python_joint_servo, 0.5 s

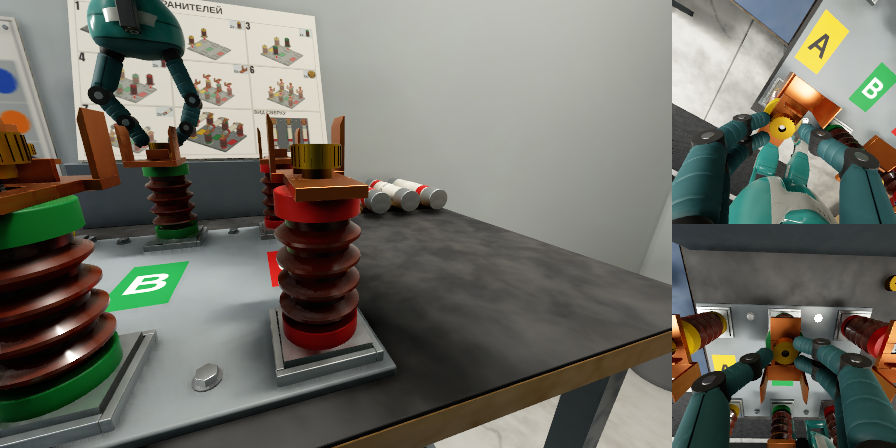R joints 122 30 -70 58 -86 100 -30, 598 -4 152, 1 0 -100, -9 -100 0, 21, tips 0 -20 145, 12 18 146, -12 18 147. L joints 132 81 -86 130 -67 85 8, 376 179 152, -1 0 -100, 37 -93 0, 30, tips 0 24 146, 12 -23 147, -12 -23 147. Torso joints 392. Base. Camera 179 -43 142, 85 -44 -29, -46 -89 0
right.servo_j([2.134, 0.531, -1.213, 1.007, -1.507, 1.750, -0.523])
right.gripper.move(0.021)
right.move_thumb(0.000, -0.020, 0.145)
right.move_index(0.012, 0.018, 0.146)
right.move_middle(-0.012, 0.018, 0.147)
left.servo_j([2.308, 1.408, -1.498, 2.268, -1.162, 1.480, 0.131])
left.gripper.move(0.030)
left.move_thumb(0.000, 0.024, 0.146)
left.move_index(0.012, -0.023, 0.147)
left.move_middle(-0.012, -0.023, 0.147)
torso.move(0.392)
base.move(0.000, 0.000, 0.000)

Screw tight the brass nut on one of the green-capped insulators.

right.servo_j([2.139, 0.529, -1.207, 1.003, -1.508, 1.759, -0.851])
right.gripper.move(0.025)
right.move_thumb(0.000, -0.022, 0.145)
right.move_index(0.012, 0.020, 0.146)
right.move_middle(-0.012, 0.020, 0.147)
left.servo_j([2.308, 1.408, -1.496, 2.268, -1.160, 1.481, 0.131])
left.move_thumb(0.000, 0.025, 0.146)
